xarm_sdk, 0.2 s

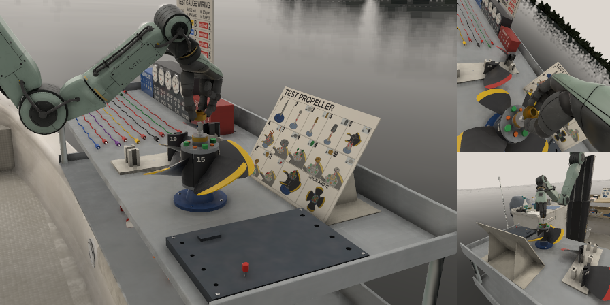R 650 -16 1137, -1 -1 -100, 87 50 -1, 30, tips 20 31 149, 31 79 150, 8 80 150, -14 52 67. Base. Camera 149 -1184 1466, 43 84 -33, 89 -45 1
arm.set_servo_cartesian([649.7, -16.2, 1136.6, -179.5, 0.2, 119.7])
arm.set_gripper_position(218)
arm.move_thumb(19.7, 30.5, 148.5)
arm.move_index(30.9, 78.8, 149.6)
arm.move_middle(7.8, 79.6, 150.1)
arm.move_ring(-13.6, 52.1, 66.9)
base.move(0.0, 0.0, 0.0)

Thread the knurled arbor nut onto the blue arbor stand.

arm.set_servo_cartesian([649.8, -16.6, 1134.0, -180.0, 0.0, 119.7])
arm.set_gripper_position(109)
arm.move_thumb(20.8, 47.3, 144.6)
arm.move_index(30.0, 72.9, 148.3)
arm.move_middle(7.4, 70.0, 146.9)
arm.move_ring(-13.5, 51.4, 67.3)
base.move(0.1, 0.0, 0.0)
